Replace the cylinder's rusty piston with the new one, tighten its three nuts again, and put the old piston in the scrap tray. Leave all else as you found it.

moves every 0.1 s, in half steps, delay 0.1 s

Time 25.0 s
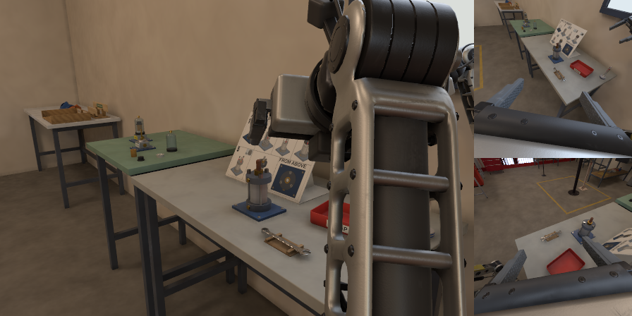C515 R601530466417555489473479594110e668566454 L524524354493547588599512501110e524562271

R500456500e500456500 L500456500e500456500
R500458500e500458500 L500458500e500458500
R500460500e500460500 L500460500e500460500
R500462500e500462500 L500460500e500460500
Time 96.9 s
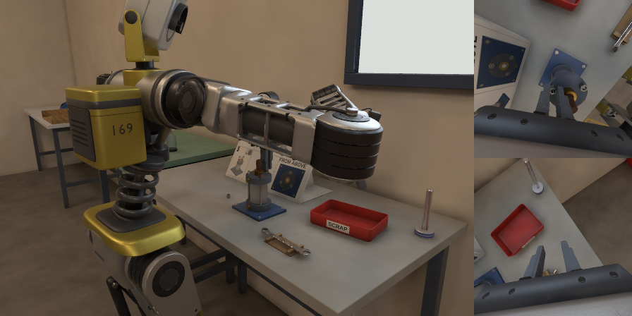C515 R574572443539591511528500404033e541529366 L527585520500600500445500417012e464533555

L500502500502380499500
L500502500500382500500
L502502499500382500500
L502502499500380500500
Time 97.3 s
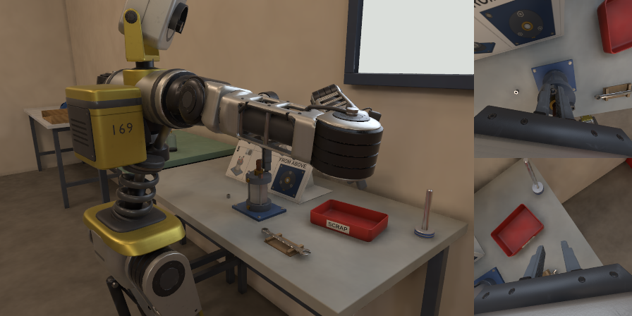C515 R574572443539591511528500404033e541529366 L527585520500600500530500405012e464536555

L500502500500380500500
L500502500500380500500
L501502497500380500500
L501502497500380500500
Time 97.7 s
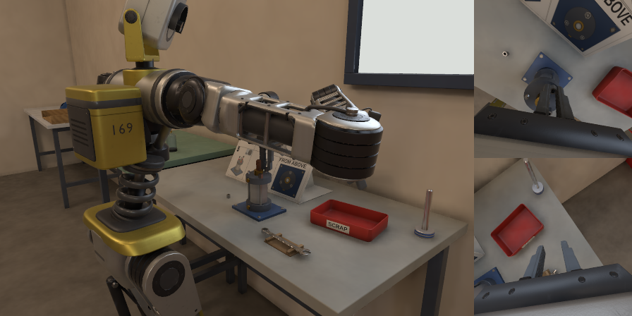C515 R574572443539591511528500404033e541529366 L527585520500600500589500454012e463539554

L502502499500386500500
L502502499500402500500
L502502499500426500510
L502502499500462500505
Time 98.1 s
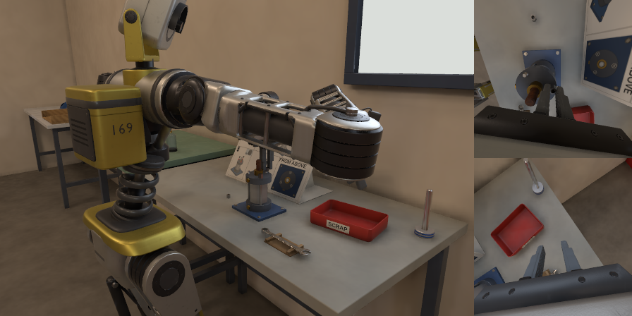C515 R574572443539591511528500404033e541529366 L527585520500600500589500545012e463542552

hold
L499500498
L499498498500504500500
L500492500500510500500
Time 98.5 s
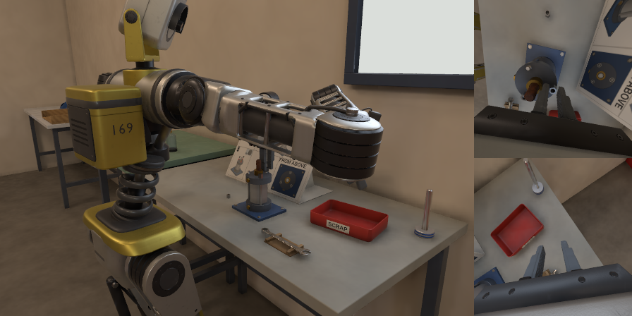C515 R574572443539591511528500404033e541529366 L527586520500600500581500559017e464543552

L500490500500532500500
L500492500500572500500
L500494500500606500500
L499496503500618500500
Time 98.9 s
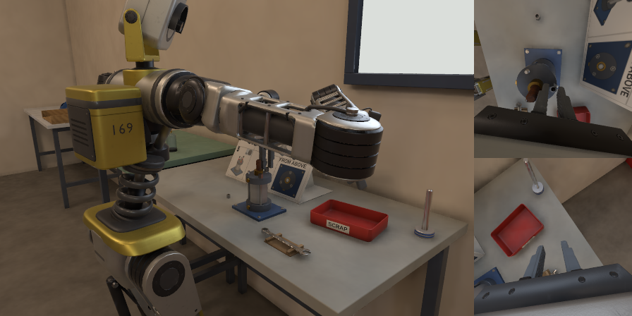C515 R574572443539591511528500404033e541529366 L527584520500600500594500534017e464541553

L498500501500620500500e498490505
L500500500500620500500
L500500500500620500504
L501500502500620500500
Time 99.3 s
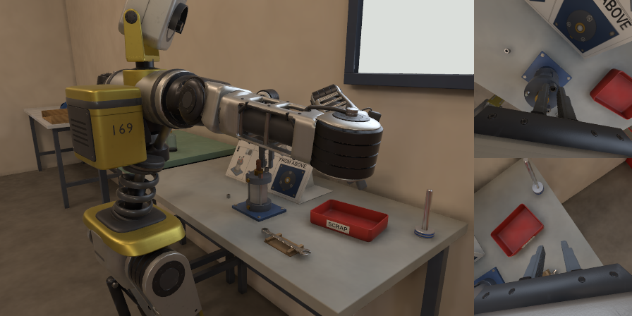C515 R574572443539591511528500404033e541529366 L527584520500600500591500459017e464538554

L500500500500620500500
L500500500498620501500
L500500500500620500500
L500500500500618500500
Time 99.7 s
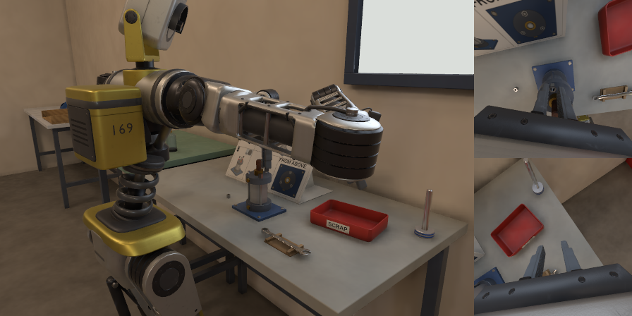C515 R574572443539591511528500404033e541529366 L527584520500600500513500401021e464534555

L500500500500620500500
L500500500500620500500
L498500501501620502500
L500500500498620501500
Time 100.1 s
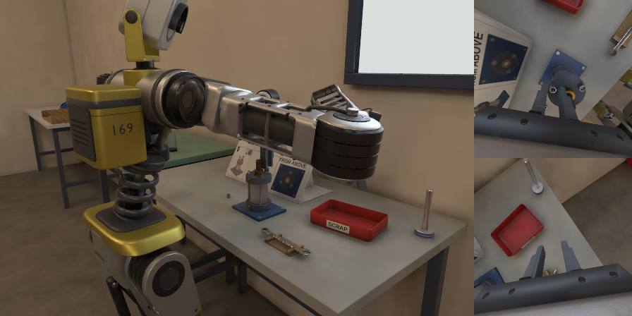C515 R574572443539591511528500404033e541529366 L527584520500600500431500428021e464531555

L500500500498620501500
L500500500500620500500
L498500501500620500500
L500500500500620500500
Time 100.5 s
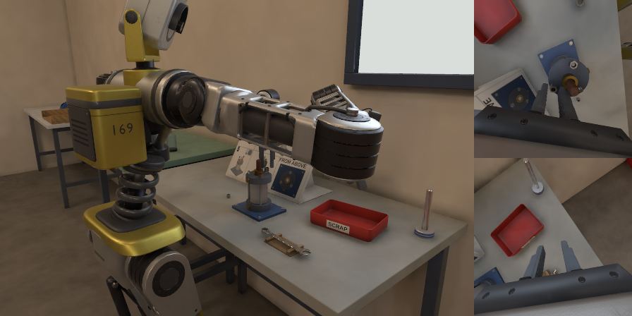C515 R574572443539591511528500404033e541529366 L527584520500600500400500509021e464529556

L500500500500620500500
L499500498500620500500
L500500500500610500500
L500504500500588500500
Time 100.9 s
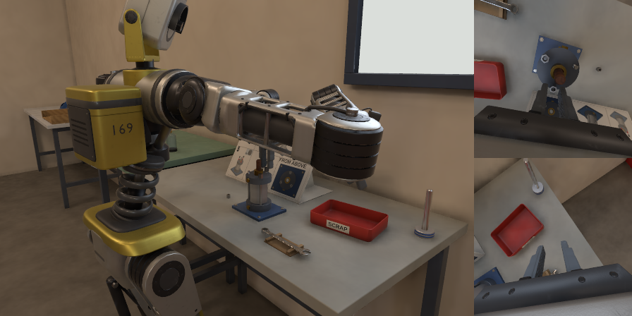C515 R574572443539591511528500404033e541529366 L527584520500600500445500583021e464527556

L500508500500560500500
L500510500500530500500
L501508502
hold
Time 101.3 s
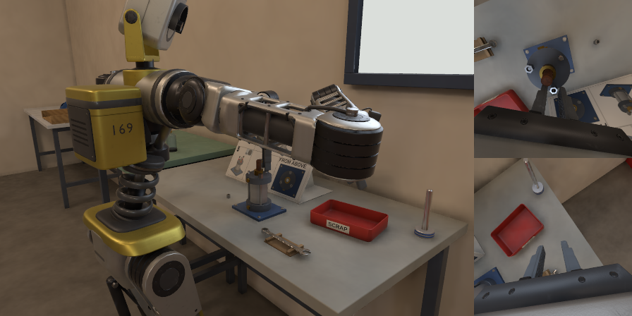C515 R574572443539591511528500404033e541529366 L527585520500600500489500599021e464527556

hold
L500500500500500500479
hold
hold
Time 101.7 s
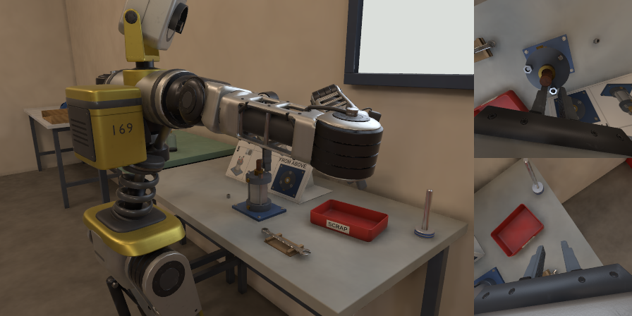C515 R574572443539591511528500404033e541529366 L527585520500600500489500599016e464528556

L499500498
L499500498500496500500
L499500498500460500500
L499500498500412500500
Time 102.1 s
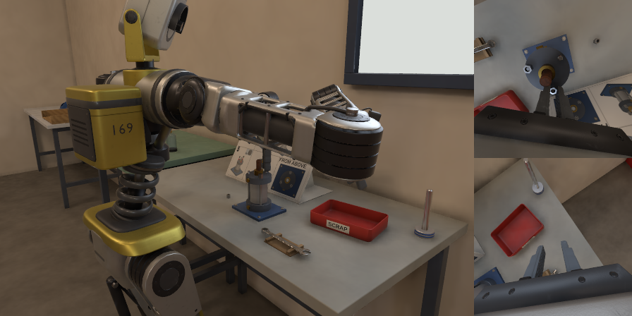C515 R574572443539591511528500404033e541529366 L527585520500600500488500599012e464528556

L499500498498386501500
L499500498498382501500e499516498
L499500498500380500500
L499500498500380500500
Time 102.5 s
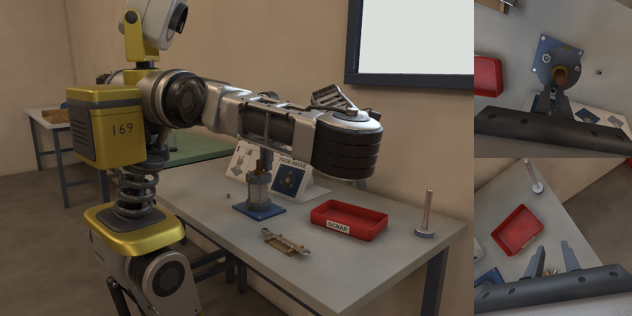C515 R574572443539591511528500404033e541529366 L527585520500600500423500564012e464529556

L499500498500380500500
L501500497500380500500
L501500497499380498500
L501500497499380498500
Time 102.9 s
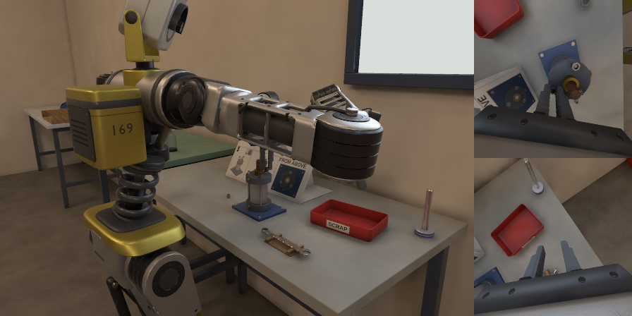C515 R574572443539591511528500404033e541529366 L527585520500600500402500480012e464531555

L501500497500380500500
L501498497500380500500
L501498497499382498500
L501498497499382498500
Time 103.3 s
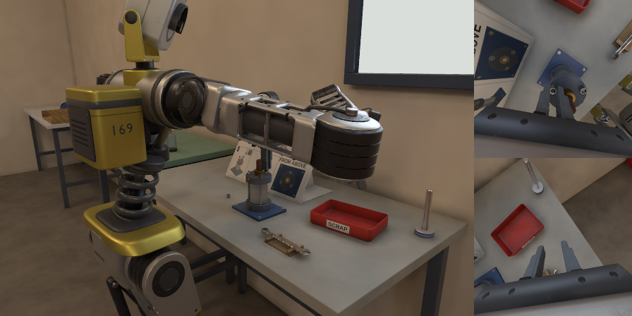C515 R574572443539591511528500404033e541529366 L526585520500600500455500411012e464533555

L501498497500380500500e499522494
L501498497500380500500
L502498499500380500500
L502498499500380500500
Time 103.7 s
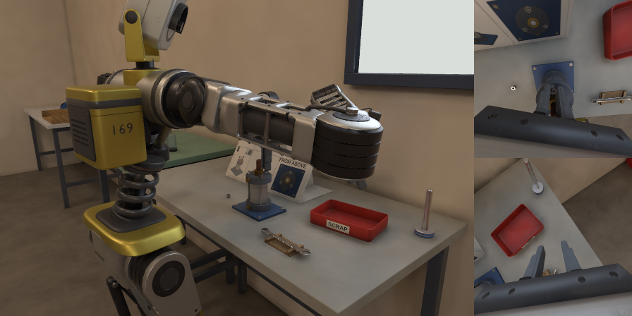C515 R574572443539591511528500404033e541529366 L526585520500600500541500409012e464537554

L502498499500380500500
L502498499500380500500
L500498500502380499500
L500498500502380499500
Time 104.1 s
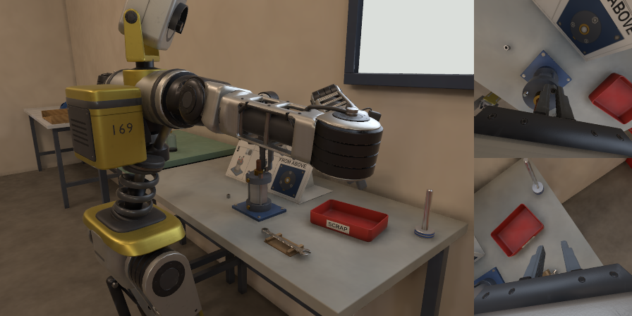C515 R574572443539591511528500404033e541529366 L527585520500600500597500475012e463540553

L500498500500384500500
L500500500500392500500
L500500500500428500500
L500496500500472500500
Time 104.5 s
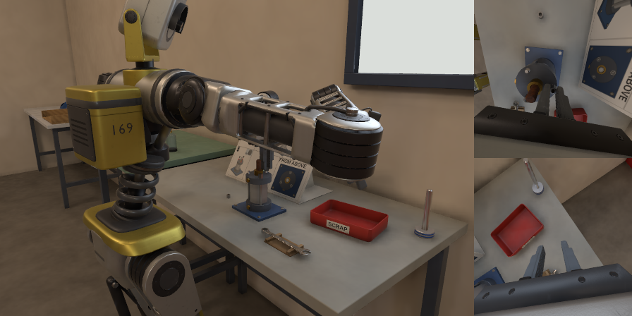C515 R574572443539591511528500404033e541529366 L527585520500600500582500557012e463544552

hold
L500498500
hold
hold
L500494500500502500500
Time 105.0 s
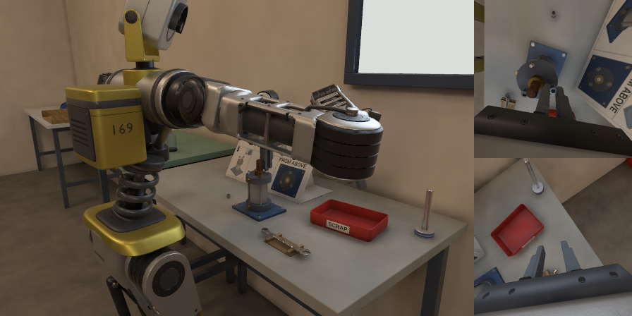C515 R574572443539591511528500404033e541529366 L527584520500600500574500567012e463544551

L498488501500506500500
L490482507500518500500
L477480517500536500500e484478524
L461482529500558500500e464466544
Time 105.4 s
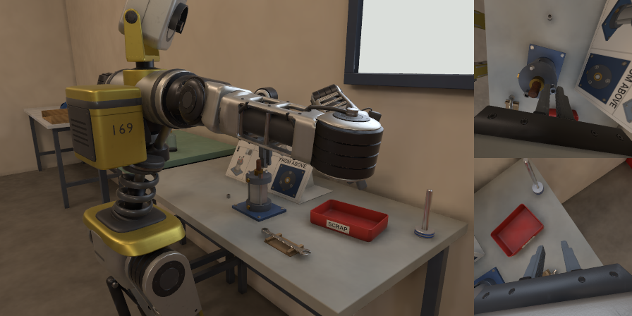C515 R574572443539591511528500404033e541529366 L525582521500600500581500559012e463543552

L449490540500576500500e451458553
L443510550499590503500e438474550
L443530555499598503500e434492542
L451550553498600501500
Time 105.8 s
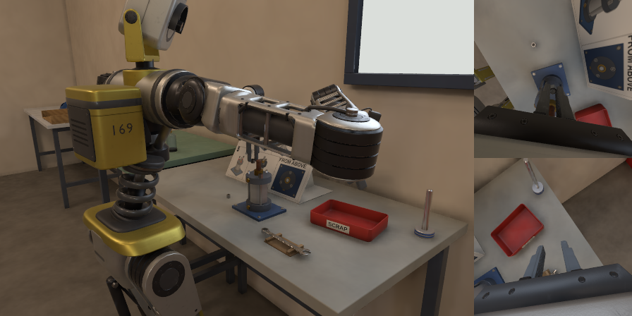C515 R574572443539591511528500404033e541529366 L516581529500600500599500513012e453536563

L462566547500602500500
L470578545500602500500
L476584544500600500500
L479582542500594500500e466528504
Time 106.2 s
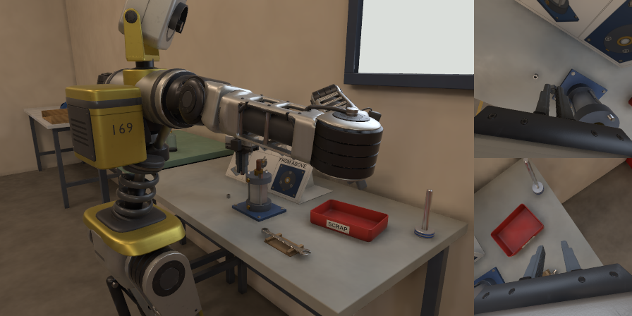C515 R574572443539591511528500404033e541529366 L506596541499600500575500434012e441539568

L481576537502584499500
L484564529502566499500
L491552521500546500500
L495540512499524498500
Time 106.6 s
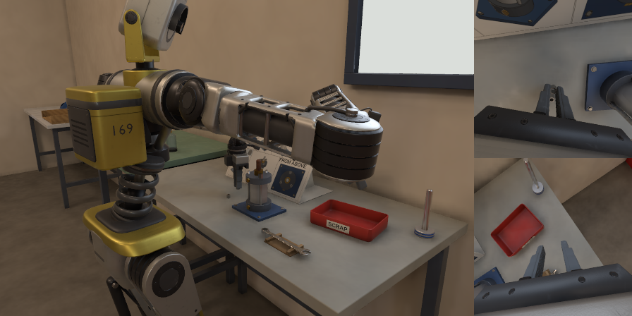C515 R574572443539591511528500404033e541530366 L502612548500600500528500404012e435544568

L497528504500510500500
L498516501
L502508499
L502504499
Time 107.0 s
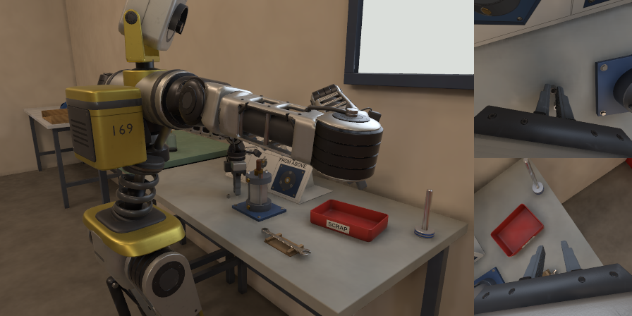C515 R574572443539591511528500404033e541529366 L502617549499600500521500402012e434546568

hold
hold
L500500500
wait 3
L500500500500500500510
L500500500500500500508
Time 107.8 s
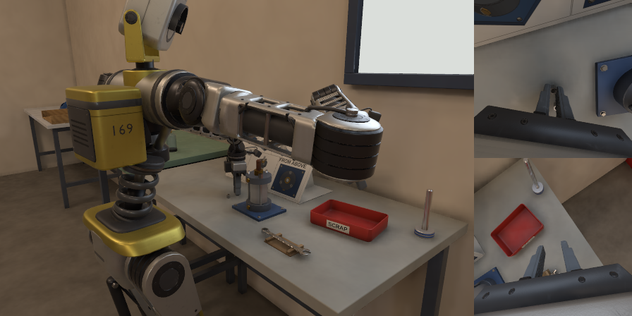C515 R574572443539591511528500404033e541529366 L502617549500600500521500402017e435546568

hold
hold
L500498500
L500492500
L501482497499502498500
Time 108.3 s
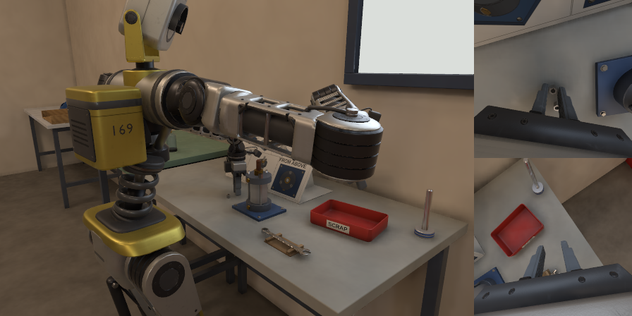C515 R574572443539591511528500404033e541529366 L502617549500600500521500402020e434546568

L502466495499510498500
L506450490500524500500
L510434481500542500500
L515422472500558500500
